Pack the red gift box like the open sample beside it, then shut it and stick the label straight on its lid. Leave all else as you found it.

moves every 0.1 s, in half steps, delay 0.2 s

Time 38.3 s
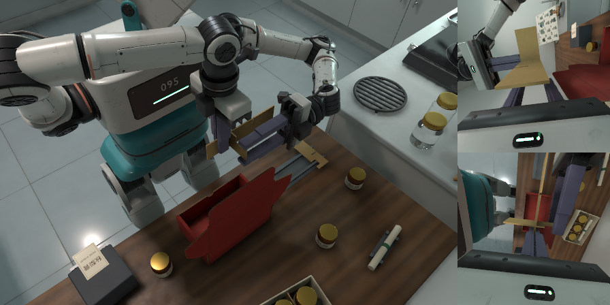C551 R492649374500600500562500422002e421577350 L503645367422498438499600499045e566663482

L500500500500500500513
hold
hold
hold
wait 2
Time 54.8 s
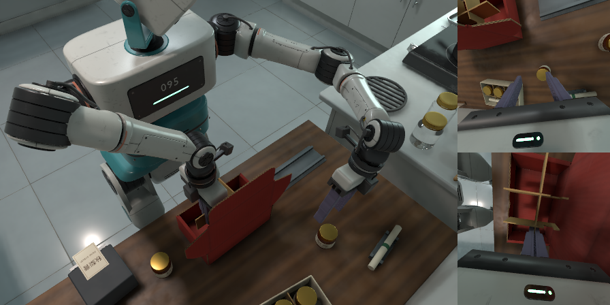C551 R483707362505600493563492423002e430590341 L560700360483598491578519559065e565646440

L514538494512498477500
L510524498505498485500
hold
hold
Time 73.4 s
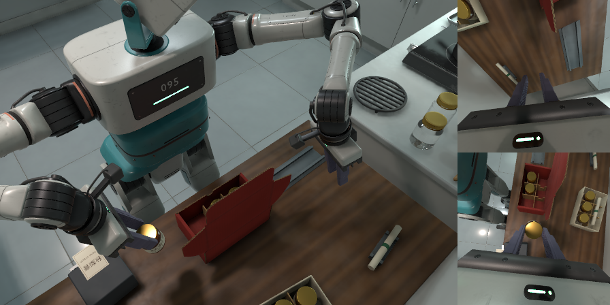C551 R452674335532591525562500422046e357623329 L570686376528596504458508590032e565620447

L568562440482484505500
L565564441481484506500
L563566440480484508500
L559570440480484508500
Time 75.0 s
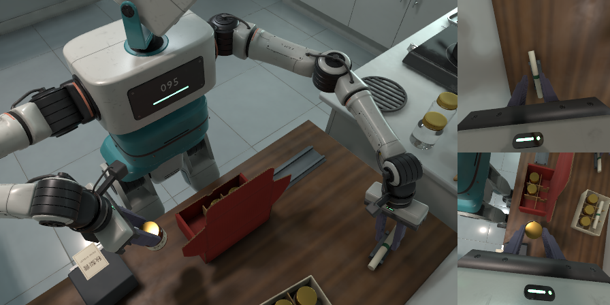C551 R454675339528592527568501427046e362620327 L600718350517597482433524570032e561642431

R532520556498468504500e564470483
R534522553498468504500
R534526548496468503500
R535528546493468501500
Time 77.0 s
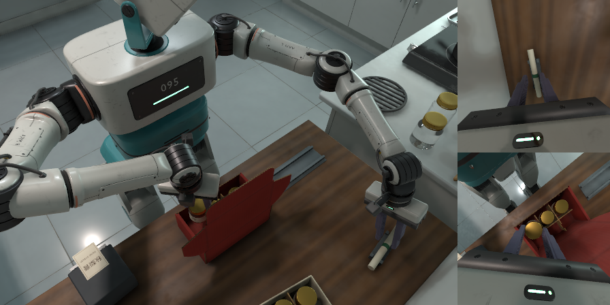C551 R476701368504597523599500486046e410614320 L601719352517597483431524568032e562642433

R501560498e521524497 L502510501500498500500
R500546500 L506532496500498500500
R500528500 L508550493500498500500
R498514499 L506546492
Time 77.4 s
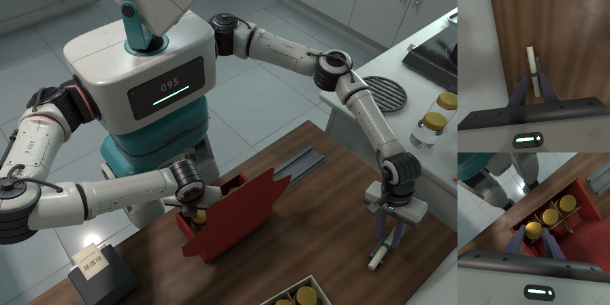C551 R476714368503597523599500486046e414619319 L602721352518597483430524567032e562644432

L504526496
L504510497
hold
hold
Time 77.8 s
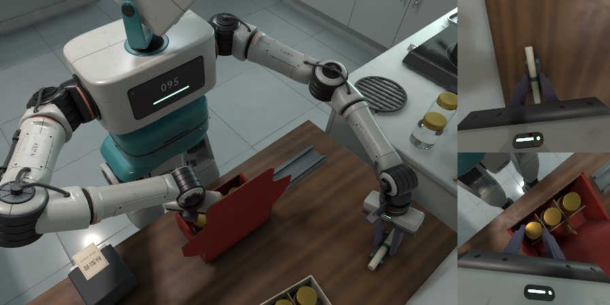C551 R476717368504597523599499486046e414620319 L603729351518597483429524567032e559648429

R500500500499500502510 L500504500500500500484
R500500500499500502507
hold
hold
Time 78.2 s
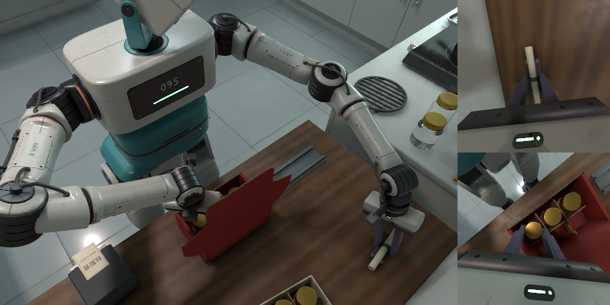C551 R476717368503597523599500486048e415620319 L603729351517597483429524567032e559648429

hold
hold
hold
hold
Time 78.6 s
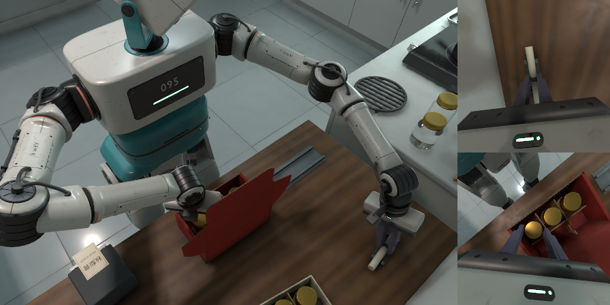C551 R476717368503597523599500486053e415620319 L603729351518597483429524567017e559648429

R502486501 L501486503
R499466502 L498466504502500501500
R496438504502502501500 L493432510507500499500
R491416509504506502500 L484408519512502499500
R486408511505516507500e470456512 L471402532516502499500
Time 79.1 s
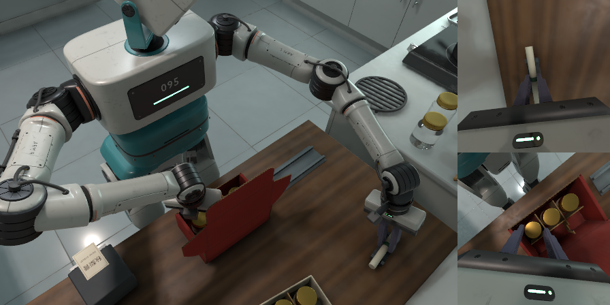C551 R476712368503597523599500486053e412617319 L603724352517597484429523567017e561644430

R481406506509524513500e467458513 L458412544516502499500e515438528
R479406492511530514500e457466510 L449420553515500501500
R478406478510532512500e447474507 L442424558515500501500
R475414461507532508500e438480507 L437432560515502501500
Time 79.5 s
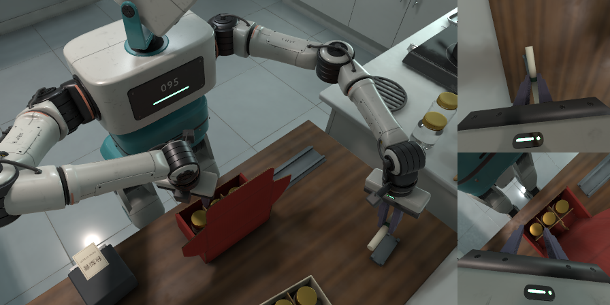C551 R473691370501596528596507473053e404608322 L596704359519598494431517570017e564631436

R473424446504532504500 L432436560513502500500
R469438433503532499500 L428440560513502502500
R463452426502532496500 L424444558513502502500
R457472425500532491500 L420448558510502503500
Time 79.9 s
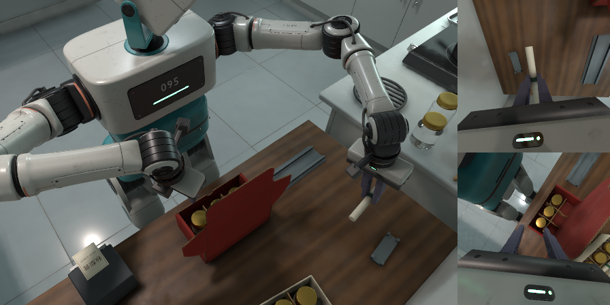C551 R467673360504595532586513450053e388606323 L582689372519598503432511572017e566622446

R453492428497532487500 L419452556508502502500
R451514438498532486500e400548522 L413456553
R452526447498530486500 L409462549504502502500
R462526463500522487500 L405468542501504503500
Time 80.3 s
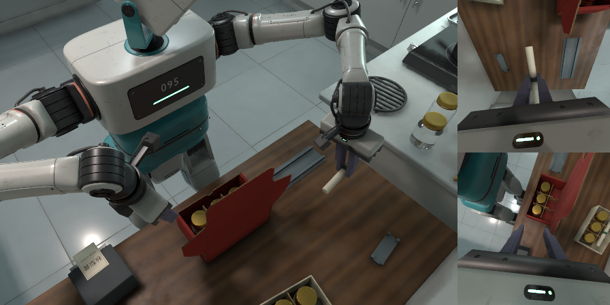C551 R458668344520594529572506431053e367614326 L565678384520598509433507574017e566616453

R475522479500516491500 L400474535e489470504
R487512489 L395482526499502502500e486470488
R496504498498502499500 L392492516496504503500e484476474
R500500500 L391506499494504504500
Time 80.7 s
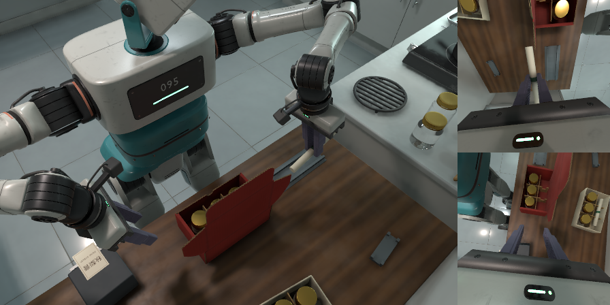C551 R450674337532591525560501420053e355624331 L544671393520598508435507575017e564610454

L394520485492504503500
L400534468490504502500
L410546456489504504500
L422558446487504503500
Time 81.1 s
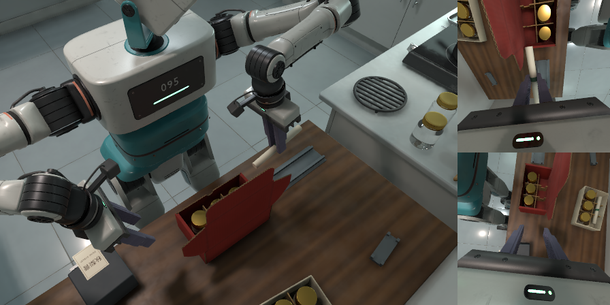C551 R450674337532591524560500420053e355624331 L522673392520598502437511577017e559607443

L435566438486504502500e469514431
L445572435483506503500
L455578433481506502500
L465584436479506501500
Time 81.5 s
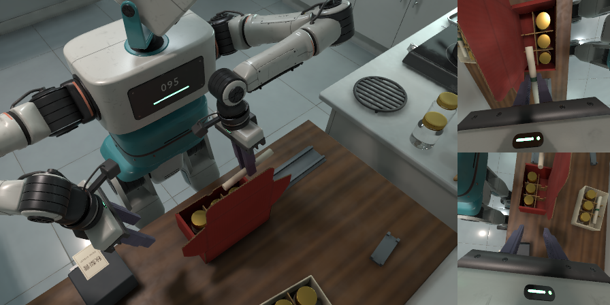C551 R450674337532591524560500420053e355624331 L506686380520598492439518577017e552610427

L474586440479506501500
L486574457484504501500
L495556473490502502500
L500530487
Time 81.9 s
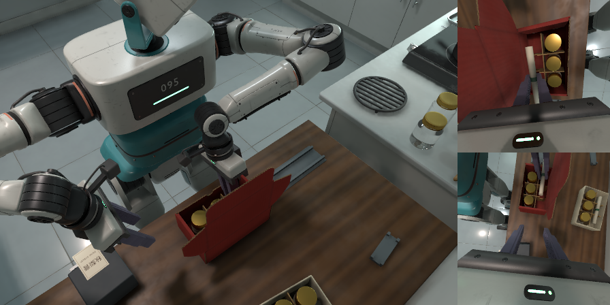C551 R450674337532591524560500420053e355624331 L499704367519596479443529577017e548620417

hold
hold
L500500500498500499500
hold
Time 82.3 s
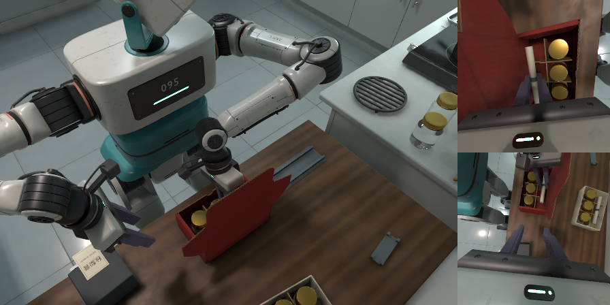C551 R450674337532591524560500420053e355624331 L498709364518595476443530576017e549622416

hold
L502512501
L502528501
L501546498501500498500
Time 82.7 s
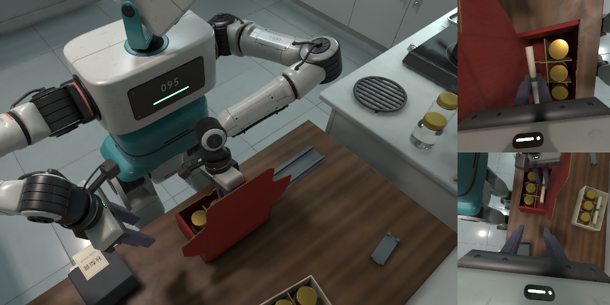C551 R450674337532591524560500420053e355624331 L498709364519595475443531576017e548623416

L499556497501498498500
L498548499e493520487
L500534500500500500506
L500516500
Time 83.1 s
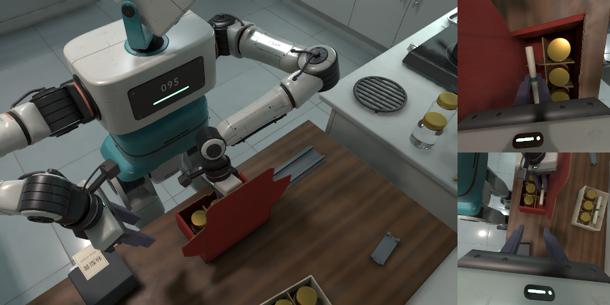C551 R450674337532591524560500420053e355624331 L499720364520595476442531576017e547628413

hold
hold
hold
hold
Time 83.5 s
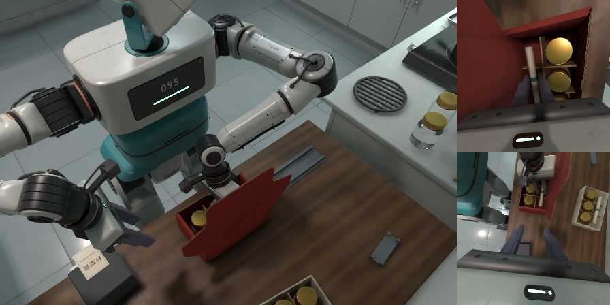C551 R450674337532591524560500420053e355624331 L499723364520595476443531576023e547629413

L498488504
L495472506
L493450510
L493434510
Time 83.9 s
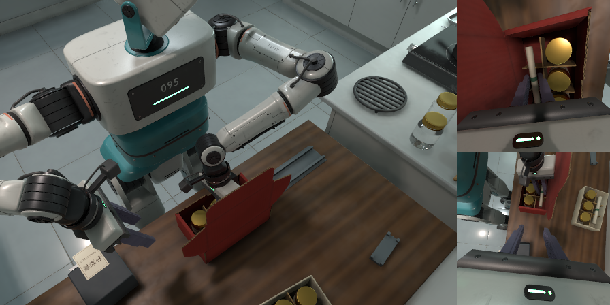C551 R450674337532591524560500420053e355624331 L498721365519595476443531576023e547628413

L494436508
L497452505
L498474504
hold
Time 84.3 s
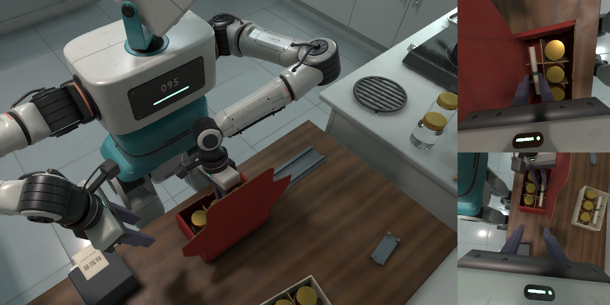C551 R450674337532591524560500420053e355624331 L497708367519595475443531576023e547620416

hold
hold
B495500496
B483500483
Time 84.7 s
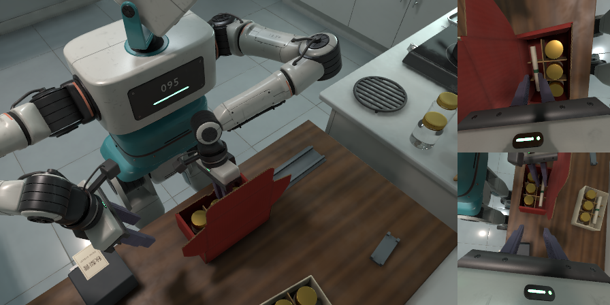C551 R450674337532591524560500420053e355624331 L497706367519595476443531576023e547620416

B468501467
R494498504 L495496502 B456502455
B452502452
B457501458
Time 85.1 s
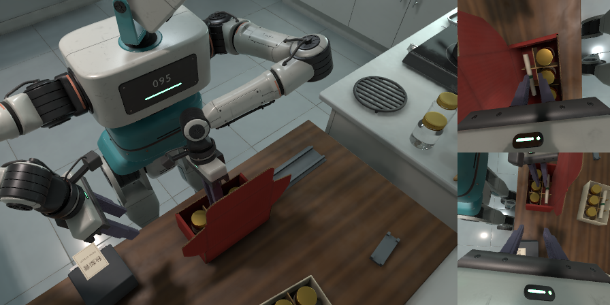C551 R434674346534591522553500415053e338624348 L483706372517595474449531581023e538620416

B470501470
B487501488
R506502496 L505504498 B490500506
B478499521
